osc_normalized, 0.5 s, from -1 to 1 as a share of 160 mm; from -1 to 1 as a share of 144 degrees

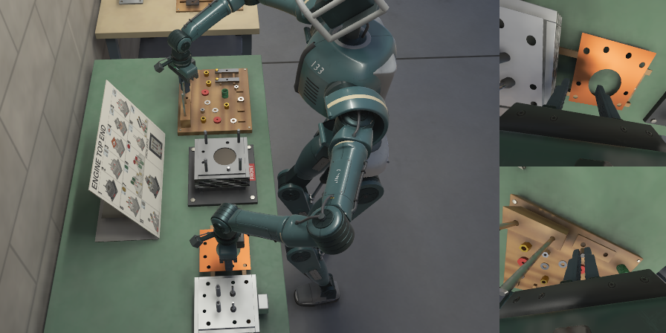R 507 -288 57, 0 -1 -100, 63 -77 0, 9. L 375 385 36, -1 -1 -100, 0 -100 1, 49. Base. Camera 367 1119 1382, -4 -62 -79, -100 6 1

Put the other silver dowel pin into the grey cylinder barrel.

[-0.124, 0.255, 0.718, 0.000, -0.001, -0.078, 0.90, 0.000, 0.000, 0.000, 0.000, 0.000, 0.000, 0.10, 0.000, 0.000, 0.000]
